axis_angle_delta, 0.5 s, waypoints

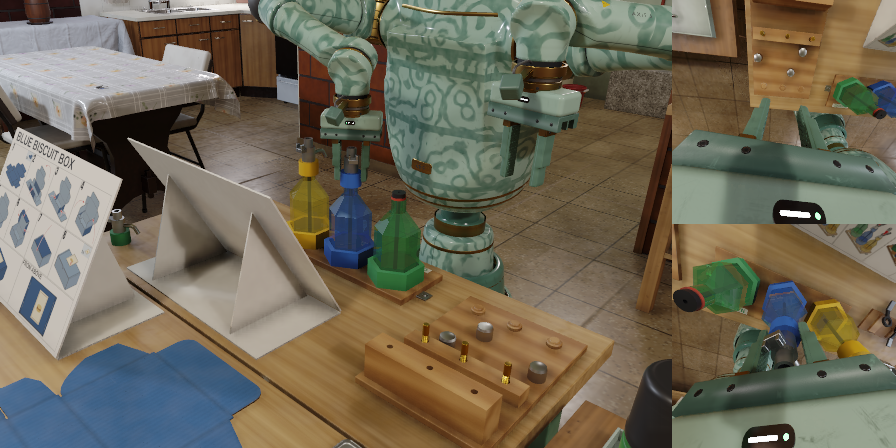R 386 33 197, 0 0 -100, 66 -75 0, 40. L 391 410 307, 1 -1 -100, 0 -100 1, 39. Base. Camera 1096 867 590, -57 -71 -42, -78 63 1

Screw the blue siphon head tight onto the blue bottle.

right position: 0.0 -0.1 -0.2; rotation: 0.00 -0.01 -1.00 59.6; gripper: 3.1
left position: 0.0 0.0 0.0
base: 0.0 0.0 0.0
